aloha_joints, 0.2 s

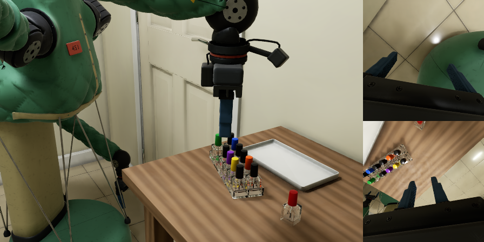R joints -31 125 22 96 119 -75 8, 740 -568 1006, -1 0 -100, 16 -99 -1, 34. L joints -44 13 -10 113 0 -58 4, 192 238 243, 16 -1 -99, -21 -98 -2, 110. Torso joints 530. Camera 828 -1219 1282, -23 90 -38, 97 25 -1
[-0.772, 0.229, -0.176, 1.970, 0.008, -1.009, 0.071, 1.00, -0.544, 2.176, 0.377, 1.668, 2.075, -1.304, 0.144, 0.31, 0.530]

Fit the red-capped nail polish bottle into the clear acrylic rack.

[-0.773, 0.229, -0.176, 1.970, 0.008, -1.008, 0.070, 1.00, -0.672, 2.238, 0.434, 1.563, 2.102, -1.260, 0.086, 0.31, 0.530]
